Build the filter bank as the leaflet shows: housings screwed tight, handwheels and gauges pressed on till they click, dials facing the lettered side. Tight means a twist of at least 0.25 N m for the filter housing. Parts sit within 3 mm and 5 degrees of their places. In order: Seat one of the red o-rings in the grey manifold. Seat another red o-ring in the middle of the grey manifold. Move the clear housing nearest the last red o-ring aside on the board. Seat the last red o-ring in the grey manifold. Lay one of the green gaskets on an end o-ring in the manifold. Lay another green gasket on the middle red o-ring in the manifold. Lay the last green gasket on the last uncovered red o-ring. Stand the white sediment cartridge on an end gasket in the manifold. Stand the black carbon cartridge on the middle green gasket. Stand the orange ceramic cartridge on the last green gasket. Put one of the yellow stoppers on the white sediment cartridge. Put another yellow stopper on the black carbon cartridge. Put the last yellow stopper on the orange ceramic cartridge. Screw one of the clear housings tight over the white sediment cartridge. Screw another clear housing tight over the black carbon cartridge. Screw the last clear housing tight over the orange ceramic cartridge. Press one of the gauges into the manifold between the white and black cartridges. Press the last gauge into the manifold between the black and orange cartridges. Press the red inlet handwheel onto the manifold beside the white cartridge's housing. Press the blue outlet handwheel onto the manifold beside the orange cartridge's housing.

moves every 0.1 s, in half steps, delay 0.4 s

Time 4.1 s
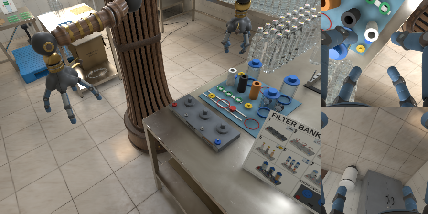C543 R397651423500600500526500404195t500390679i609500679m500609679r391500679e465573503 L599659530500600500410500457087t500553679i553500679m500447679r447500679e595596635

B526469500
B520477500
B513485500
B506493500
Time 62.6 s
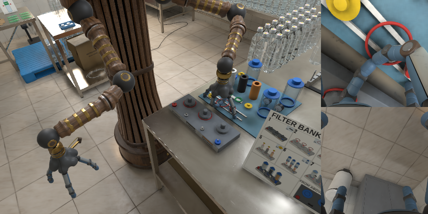C543 R380732386500600500526500404195t500390679i609500679m500609679r391500679e448655465 L575725483499600500582501558000t500508662i618500676m500490662r382500676e609628579

L498500501500498500500t500501500m500499500r499500500
Lt500502500
L498494501t500503500m500498500
L498480501t500503500m500497500
L500462504t500506500i505500498m500494500r495500497
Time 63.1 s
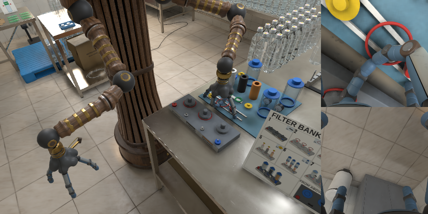C543 R380732386500600500526500404195t500390679i609500679m500609679r391500679e448655465 L576725483500600500581501558000t500508662i618500676m500490662r383500676e609628579

L506442510500502500500t500506500i516500491m500494500r484500491e510464505
L511430514i517500490m500495501r483500490
L513438513501500497500t500503501i518500487r484500489
L508456509i512500491r487500490
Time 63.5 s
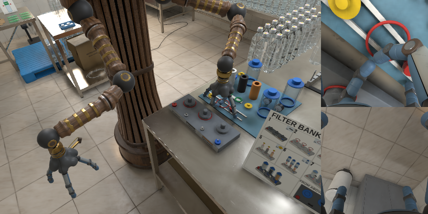C543 R381732386500600500526500404195t500390679i609500679m500609679r391500679e448655465 L576722483499600500581501559004t500512662i618500676m500488662r381500676e609627579

L505476504i509500492r490500492
Li505500495
Li503500497
Lr499500499
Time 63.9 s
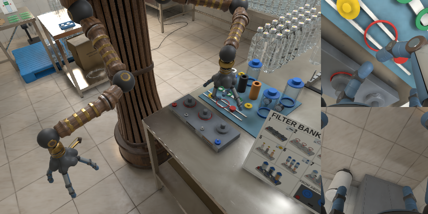C543 R380732386500600500526500404195t500390679i609500679m500609679r391500679e448654465 L578709485501600499581500558015t500517663i638500664m500483663r363500665e611619583

hold
L497498502t500511508i496500504m500489508r504500503
Lt500536517i484500512m500460519r515500511
Lt500562519i472500518m500433519r527500517
Lt500566509i470500517m500429508r530500516
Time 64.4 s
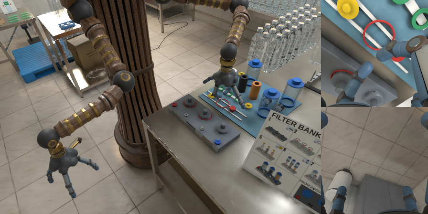C543 R380732386500600500526500404195t500390679i609500679m500609679r391500679e448655465 L579708486501600500581500558016t500518663i645500658m500482663r355500658e612618583

Lt500554498i479500510m500444497
Lt500532495r511500505
hold
hold
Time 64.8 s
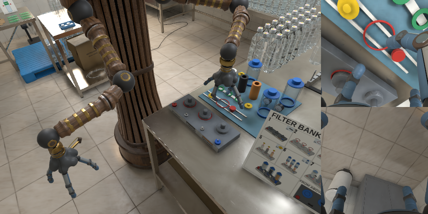C543 R381732386500600500526500404195t500390679i609500679m500609679r391500679e448655465 L579708486501600500581500558088t500554681i631500669m500446682r369500668e612618583

hold
Lt500494500i496500501m500502500r503500500
Lt500488500i491500501m500508500r508500500
L498498501500498500500t500489500i488500500m500512500r511500500
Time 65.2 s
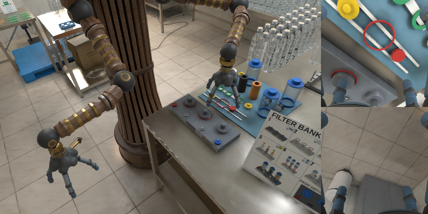C543 R381732386500600500526500404195t500390679i609500679m500609679r391500679e448655465 L579708486501600500581500558196t500609679i611500678m500392679r390500679e612618583

Lt500492500i489500500m500511500r511500500
Lt500494499i490500499m500511499r510500499
L497498502500498500500t500495500i489500500m500511500r510500500
Lt500495500i489500500m500511500r511500500
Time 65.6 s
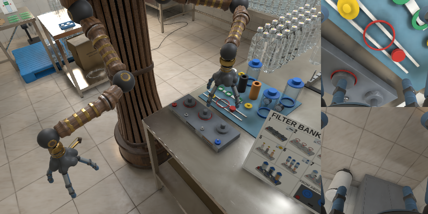C543 R381732386500600500526500404195t500390679i609500679m500609679r391500679e448655465 L579708486501600500581500558190t500604679i606500679m500394679r394500679e612618583

Lt500494500i488500500m500512500r512500500
Lt500493500i489500500m500512500r511500500
L498498501500498500500t500492500i489500500m500512500r511500500
Lt500492500i488500500m500512500r512500500
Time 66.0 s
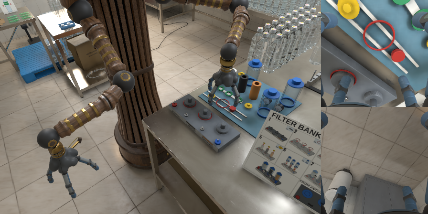C543 R381732386500600500526500404195t500390679i609500679m500609679r391500679e448655465 L579708486500600500581500559165t500593679i591500679m500409679r408500679e612618583

L498500501500496500500t500491500i488500500m500512500r512500500
L500508504500478500500t500491500i488500500m500512500r512500500
L505518508500456500500t500491500i488500500m500512500r512500500
L509528511500432500500t500491500i488500500m500512500r512500500e492536510
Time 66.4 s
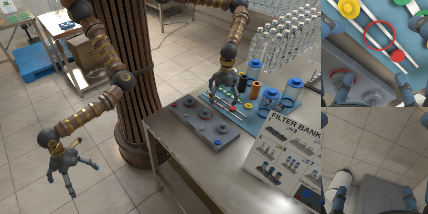C543 R380732386500600500526500404195t500390679i609500679m500609679r391500679e448655465 L579708486500600500580500560142t500585679i578500679m500424679r422500679e612618583

L510534512500418500500t500489500i495500500m500505500r506500500e490544514
L509532511500426500500t500488500i495500500m500505500r506500500e489542512
L507522507499446498500t500488500i496500500r504500500
L502510506499470498500t500499499i497500499m500503499r503500499
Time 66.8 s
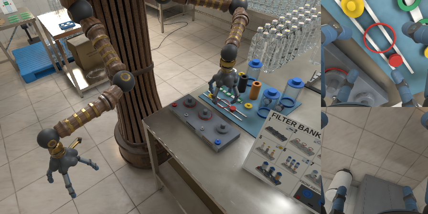C543 R380732386500600500526500404195t500390679i609500679m500609679r391500679e448655465 L580710487500600500568500573117t500574679i563500679m500438679r436500679e611621585

Lt500496499i490500498m500509498r510500498
Lt500495500i499500500m500501500r501500500
Lt500495499i496500499m500504499r504500499
L497498499t500499500i503500501m500496501r496500501
